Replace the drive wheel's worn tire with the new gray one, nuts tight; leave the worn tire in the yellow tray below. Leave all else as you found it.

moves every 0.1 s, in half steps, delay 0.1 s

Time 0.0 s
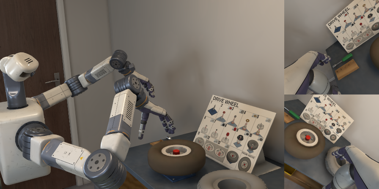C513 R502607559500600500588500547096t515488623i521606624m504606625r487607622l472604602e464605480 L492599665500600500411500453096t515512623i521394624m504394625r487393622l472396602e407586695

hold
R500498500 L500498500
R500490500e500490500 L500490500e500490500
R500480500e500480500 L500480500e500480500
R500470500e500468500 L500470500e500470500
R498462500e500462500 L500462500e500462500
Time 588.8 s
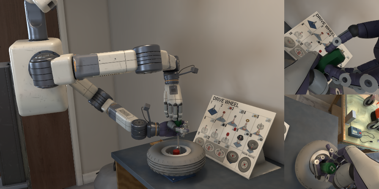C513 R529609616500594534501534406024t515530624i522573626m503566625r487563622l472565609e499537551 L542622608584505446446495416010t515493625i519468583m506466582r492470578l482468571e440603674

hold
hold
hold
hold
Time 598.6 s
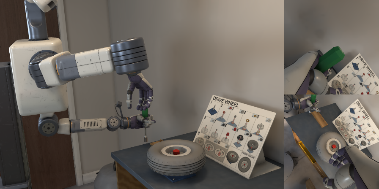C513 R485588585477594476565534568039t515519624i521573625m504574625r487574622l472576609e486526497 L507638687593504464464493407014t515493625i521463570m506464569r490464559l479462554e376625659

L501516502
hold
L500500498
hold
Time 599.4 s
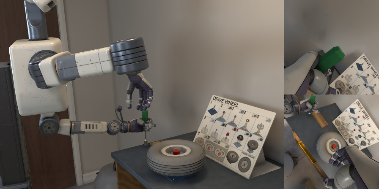C513 R485588585477594476565534568039t515519624i521573625m504574625r487574622l472576609e486526497 L507641687593503464465494407014t515493625i521463570m506464569r490464559l479462554e376625661

L497512497505500497500
L497512497505500495500
L494510499
L496506501500500498500
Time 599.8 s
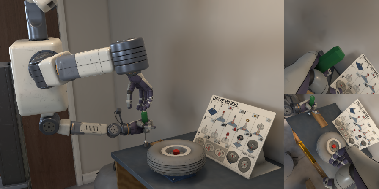C513 R485588585477594476565534568039t515519624i521573625m504574625r487574622l472576609e486526497 L506643687593502464464498407014t515493625i521463570m506464569r490464559l479462554e376624664

hold
hold
hold
hold
Lt500504500i500502505m500502507r500502507l501502505
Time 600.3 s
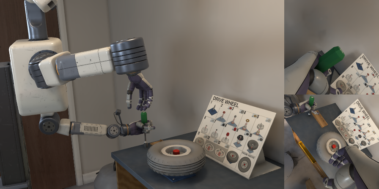C513 R485588585477594476565534568039t515519624i521573625m504574625r487574622l472576609e486526497 L506644687593501464465497407014t515493625i521463570m506464569r490464559l479462554e376624664

Lt500500499i500501506m500498512r500500511l501500508
Lt500499500i501496511m500497512r500499511l501499509
Li501495511m499495512r499498511l498499509
Li501494511m499494512r498497511l498498509
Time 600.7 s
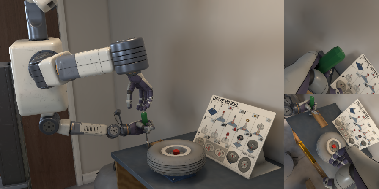C513 R485588585477594476565534568039t515519624i521573625m504574625r487574622l472576609e486526497 L506644687593501464465497407017t515493625i521461582m506462583r490464573l479462564e376624664

Li500493511m499493512r498496511l498497509
Li500492511m500492512r499494511l499496509
Li499491510m500490511r500493511l499495509
Li500490510m499489511r500492511l500494509
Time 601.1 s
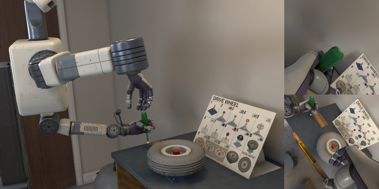C513 R485588585477594476565534568039t515519624i521573625m504574625r487574622l472576609e486526497 L506644687593501464465497407027t515493625i521452597m505451600r489459587l477458577e376624664

Li500488509m500488510r500491511l500493508
L500500500500500498500i500490508m500487509r499490510l500494507
Li500492506m500486508r499489509l502495506
Lt500501500i500495505m499485507r500487508l501497505
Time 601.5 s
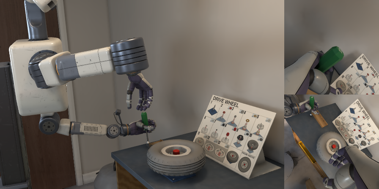C513 R485588585477594476565534568039t515519624i521573625m504574625r487574622l472576609e486526497 L506644687594501465465498407041t515493625i521438608m505435612r488446601l476451587e376624665

Lt500500499i500496505m499486506r500486507l501498504
Lt500512499i500476515m499473510r500467519l500482518
Lt500519498i500462514m500473509r500462516l496453516
Lt500516499i500468508m500479504r500469508l495454508
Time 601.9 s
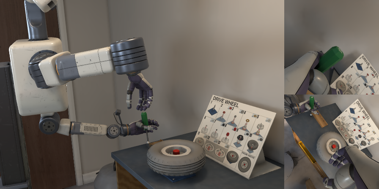C513 R485588585477594476565534568039t515519624i521573625m504574625r487574622l472576609e486526497 L506644687593501465465498407079t515504624i521412625m504406625r488411622l476428607e376624665

Lt500509499m500490501l496469496
Lm500494500r500492499l498489495
Li500497499l499495498
Li500497499l500498499
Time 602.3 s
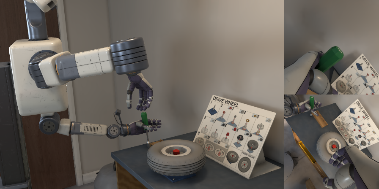C513 R485588585477594476565534568039t515519624i521573625m504574625r487574622l472576609e486526497 L506644687593501465465498407096t515512623i521397625m504394625r488394622l472397603e376624665

hold
hold
hold
hold
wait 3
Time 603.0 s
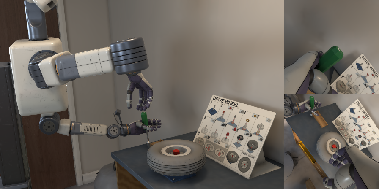C513 R485588585477594476565534568039t515519624i521573625m504574625r487574622l472576609e486526497 L506644687593501465465498407096t515512623i521394624m504394625r488393622l472396602e376624665

hold
hold
hold
hold
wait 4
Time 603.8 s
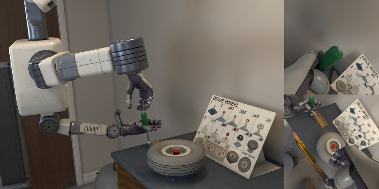C513 R485588585477594476565534568039t515519624i521573625m504574625r487574622l472576609e486526497 L506644687593501465465498407096t515512623i521394624m504394625r488393622l472396602e376624665

hold
hold
hold
hold
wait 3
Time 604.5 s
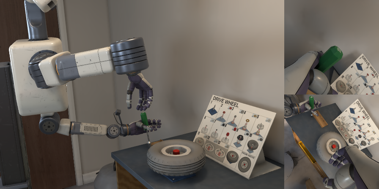C513 R485588585477594476565534568039t515519624i521573625m504574625r487574622l472576609e486526497 L506644687593501465465498407096t515512623i521394624m504394625r488393622l472396602e376624665

hold
hold
hold
Lt500487502i500505501m500509500r500507500l500506503
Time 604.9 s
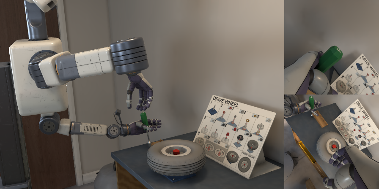C513 R485588585477594476565534568039t515519624i521573625m504574625r487574622l472576609e486526497 L506644687593501465465498407096t515512623i521394624m504394625r488393622l472396602e376624665

Lt500481502i500512503m500520501r499517503l499514506
Lt500484501i501520504m500519501r498520503l496518507
Li502520502m499513502r497520501l496518505
Li501520501m499512502r499519499l498518503
